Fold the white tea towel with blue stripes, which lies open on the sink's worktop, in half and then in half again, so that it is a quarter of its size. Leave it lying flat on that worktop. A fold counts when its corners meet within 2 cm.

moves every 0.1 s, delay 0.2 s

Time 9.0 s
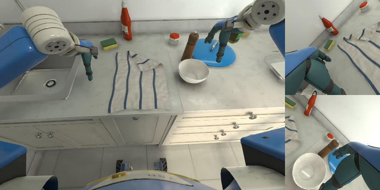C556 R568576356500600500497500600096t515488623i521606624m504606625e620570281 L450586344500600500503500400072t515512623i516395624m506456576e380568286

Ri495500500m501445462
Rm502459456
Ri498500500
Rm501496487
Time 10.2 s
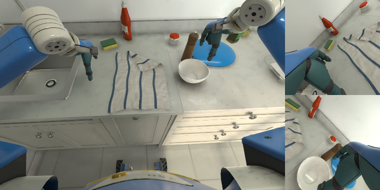C555 R559578357501600500492500600049t515503624i515591625m506544574e617571285 L450586344500600500503500400072t515512623i516394624m506456574e380568286

R442519510502483497500t500512500i500488500
R444521512503482496500t500509500i500495500
R449522513503480496500t500502500i500495500
R452523513503480496500t500502500i500497500
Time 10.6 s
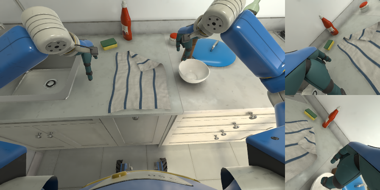C556 R537585361505600503472499596026t515518624i515575625m506544574e607575297 L450586344500600500503500400072t515512623i516394624m506456574e380568286

R457524513503480496500t500499500i500498500
R459526513503479496500t500507499i500493499m500500498
R463526513503480496500t500503499i500496499m501500500
R465527513503480497500t501509498i501491498m500500498
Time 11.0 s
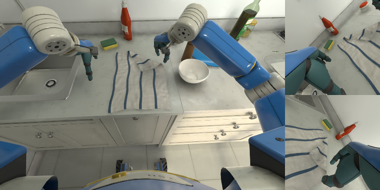C556 R519595367510599508447498585023t515520624i515572625m506544574e595578304 L450586344500600500503500400072t515512623i516394624m506456574e380568286

R468528512503481497500t500498501i500503501m500500501
R471528511502483497500
R476527509502486497500i499505501
R479525507502489498500
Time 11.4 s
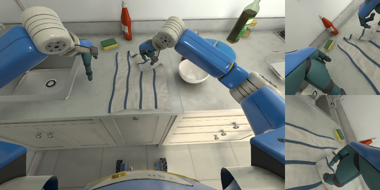C556 R507604372512598514428499570014t516526623i516566624m506544573e587581308 L450586344500600500503500400072t515512623i516394624m506456574e380568286

R484522505501493499500
R488518503
R494511501
R497504500
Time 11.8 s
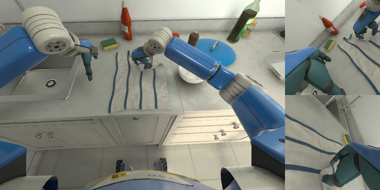C556 R497616376513598517418501557020t515522625i515571625m506544574e580584310 L450586344500600500503500400072t515512623i516394624m506456574e380568286

hold
R501499499
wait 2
R501498499
R502497498
